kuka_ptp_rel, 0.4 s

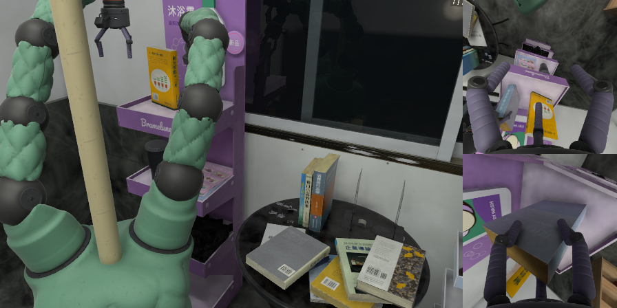R joints 1 7 22 65 -38 54 -90, 658 -370 551, 52 -24 -82, -86 -17 -49, 67. L joints -41 42 -6 46 -16 111 37, 491 -72 661, 0 0 -100, 0 100 0, 102. Torso joints 249. Camera -766 -97 875, 87 -24 -42, -27 -96 0

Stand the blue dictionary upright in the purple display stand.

R: PTP_REL {A1 0.26, A2 0.02, A3 0.20, A4 0.18, A5 -0.04, A6 -0.46, A7 0.05}
R: GRIP(57.1)
L: PTP_REL {A1 0.01, A2 0.15, A3 -0.03, A4 -0.17, A5 -0.01, A6 0.07, A7 -0.03}
